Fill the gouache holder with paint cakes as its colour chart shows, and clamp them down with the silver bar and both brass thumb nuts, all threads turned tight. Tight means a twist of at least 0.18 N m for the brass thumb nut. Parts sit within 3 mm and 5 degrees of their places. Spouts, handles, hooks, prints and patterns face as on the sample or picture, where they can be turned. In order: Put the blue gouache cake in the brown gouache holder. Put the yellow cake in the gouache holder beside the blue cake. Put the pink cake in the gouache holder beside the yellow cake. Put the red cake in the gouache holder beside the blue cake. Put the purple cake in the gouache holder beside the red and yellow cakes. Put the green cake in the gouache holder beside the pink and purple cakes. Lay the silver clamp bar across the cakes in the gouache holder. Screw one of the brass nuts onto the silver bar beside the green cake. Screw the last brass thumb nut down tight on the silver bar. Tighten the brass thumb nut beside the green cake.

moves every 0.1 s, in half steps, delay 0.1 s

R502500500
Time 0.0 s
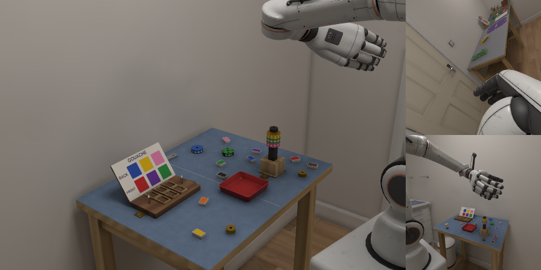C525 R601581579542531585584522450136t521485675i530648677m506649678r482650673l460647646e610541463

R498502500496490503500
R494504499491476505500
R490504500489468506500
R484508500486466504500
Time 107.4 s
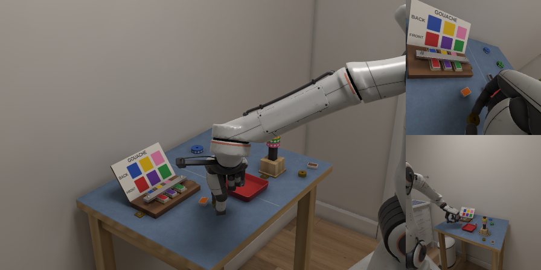C525 R502675519501600500494500600009t525544654i525585656m509563590r486560580l469559572e604570466

R452484584502514502500
R452486582502514502500
R452486582502514502500
R455488578502512502500
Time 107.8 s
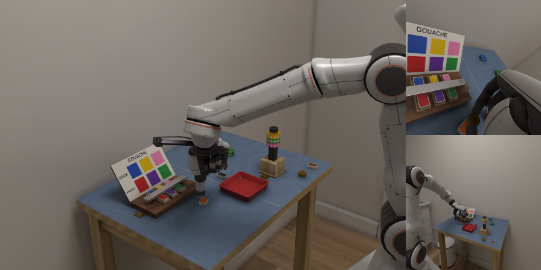C525 R490672540501600499506501600009t525544654i525585656m509564589r486560580l469559572e585573473

R458492573502512502500
R463496562502512502500
R469500551502510502500
R478506540502508502500
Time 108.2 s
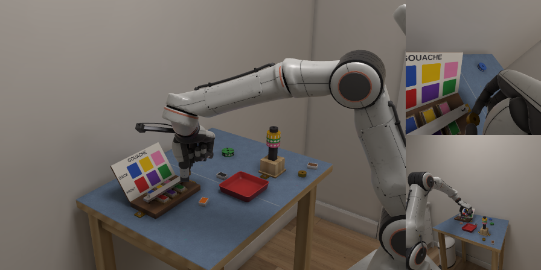C525 R482671553501600499514501599009t525544654i525585656m509564589r486560580l469559572e575577479

R484510529502506502500
R494508513
R501500504
hold
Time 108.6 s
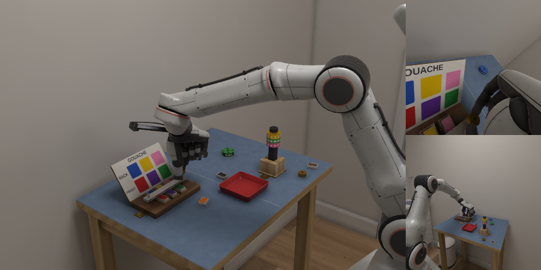C525 R479674558501600500518500598009t525544654i525585656m509564589r486560580l469559572e569581483

hold
hold
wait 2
R504496497
hold
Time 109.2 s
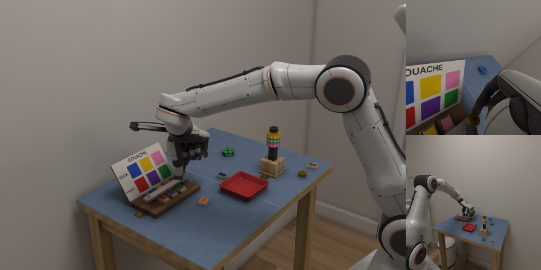C525 R479673558500600500518500598009t525544654i525585656m509564589r486560580l469559572e569581482

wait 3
R502500500
R502504500
R502506498
R504506499
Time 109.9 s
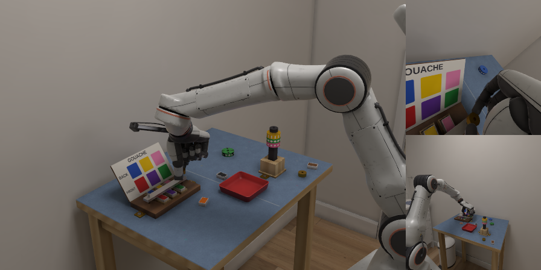C525 R479674558500600500518500598009t525544654i525585656m509564589r486560580l469559572e569581483

R504506499
R504506499
R502506500
R502504500
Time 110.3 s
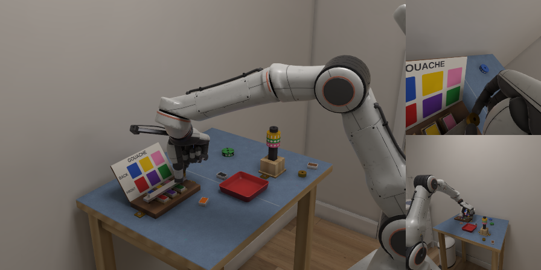C525 R479676558500600500518500598009t525544654i525585656m509564589r486560580l469559572e569581483

hold
hold
R504496499500510500500t500504499i500496498
R502492500500518500500t500500501i500499500
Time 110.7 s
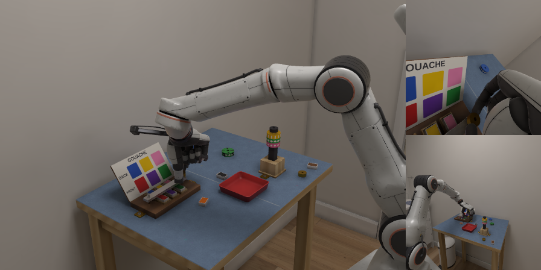C525 R479676558500600500521500598009t524544655i525585656m509564589r486560580l469559572e568581483

R492492499500514500500t500499500i500501500
R482494499t500499499i500502500
R476496491t501498499i500502499
R482498485t500497500i500503500
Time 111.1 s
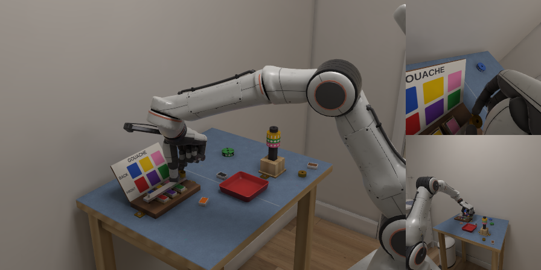C525 R475675557500600500527500596013t524542654i525588656m509564589r486560580l469559572e564584484

R506498485t500497500i499503499
R531498491t500499500
R546500483i499501499
R543498477i500497499
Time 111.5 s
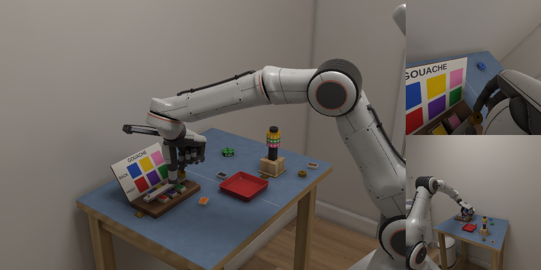C525 R479675555500600500526500596018t524540654i524595657m509564589r486560580l469559572e567581482

R534498513
R524498555i501494498
R499500545i500500499m500499504r500499502l500499502
R471498510i500502501m500499508r500496505l501496504
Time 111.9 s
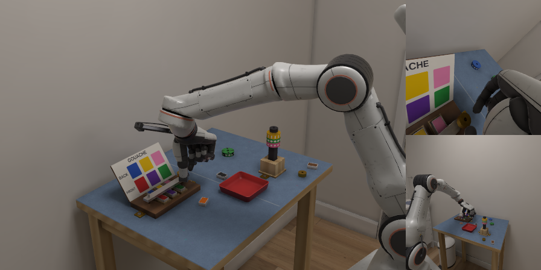C525 R483675560500600500526500596018t521537655i525590655m509564590r486560580l469559573e569581484

R459498508t504503500m500499508
R461498520t506505499m500499505r500498503l501498503
R473498494t506508498r500500502
R485498456t503508498r500501502l500501501
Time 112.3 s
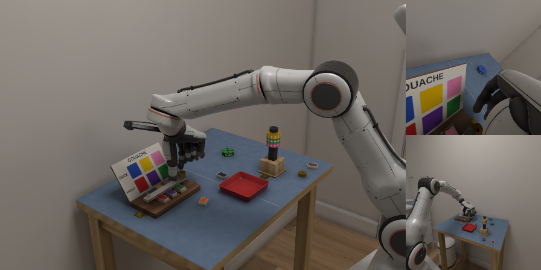C525 R475675561501600500526500596017t525539655i525592656m509562598r486556585l469555577e563585485

R508496456t500503499m500500501r500501502l501501502
R533498479t498499500m500500504r500500503l501500502
R542500484m500500505r500500503l501500502
R539498480t499498501r500500503l500500502
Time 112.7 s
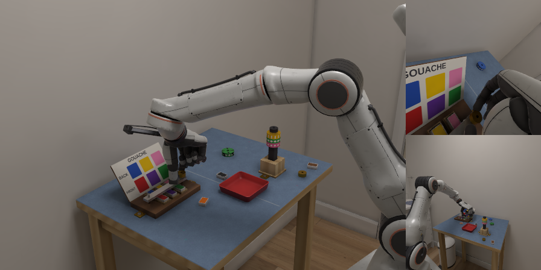C525 R479675554500600501526499596016t525541654i524596657m509562602r486557589l470555579e568581482

R535498515i500496499r500500503l500500502
R526500555i500496498l500500502
R499500545i500499499m500500501r500500502l500500503
R469498511r500500502
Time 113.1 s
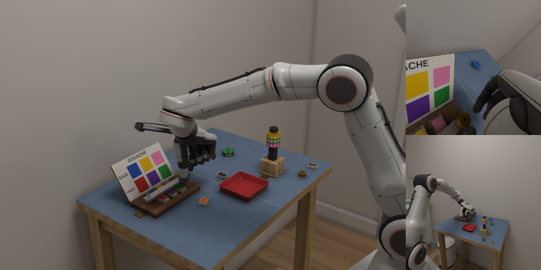C525 R483676560500600500526500596018t521538655i524592656m509562603r486557592l469555582e569581484

R457496509
R463498520t505505499i500501501
R473498494t505508498
R485498456t503508497
